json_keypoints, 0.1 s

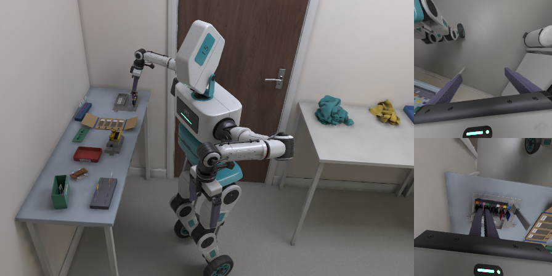R 96 -785 83, 17 -12 -98, 54 84 -1, 8. L 351 489 313, 0 0 -100, 0 100 0, 128. Base. Camera 837 1172 1262, -46 -66 -60, -85 52 7
{"right": {"points": [75.8, -771.1, 200.4, 88.6, -797.2, 83.1, 103.8, -773.7, 82.9]}, "left": {"points": [350.8, 488.6, 432.6, 350.7, 562.6, 312.5, 350.7, 414.6, 312.6]}, "base": [0.0, 0.0, 0.000]}

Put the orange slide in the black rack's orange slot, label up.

{"right": {"points": [76.2, -771.2, 205.5, 88.8, -797.7, 88.2, 104.5, -773.4, 88.0]}, "left": {"points": [350.8, 488.6, 432.6, 350.7, 562.6, 312.6, 350.7, 414.6, 312.6]}}
